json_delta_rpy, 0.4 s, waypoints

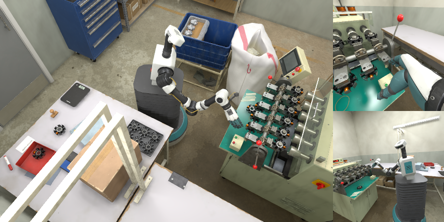R 626 -377 986, 58 12 -81, 30 -95 7, 96, tips 15 -12 123, 21 105 124, 4 105 125, -12 106 122, -28 104 103. Base. Camera 217 -1288 2469, -7 52 -85, 99 13 0

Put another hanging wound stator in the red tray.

{"arm": {"position": {"x": 0.8, "y": 18.1, "z": -119.8}, "rotation": {"roll": -0.4, "pitch": 0.0, "yaw": -1.4}, "thumb": {"thumb_x": 0.1, "thumb_y": 0.7, "thumb_z": -0.1}, "index": {"index_x": 0.0, "index_y": 0.2, "index_z": -0.1}, "middle": {"middle_x": 0.0, "middle_y": 0.2, "middle_z": 0.0}, "ring": {"ring_x": 0.1, "ring_y": 0.0, "ring_z": 0.0}, "little": {"little_x": 0.1, "little_y": -0.2, "little_z": 0.3}}, "base": {"forward": 0.1, "left": -0.1, "turn_left": 0.0}}
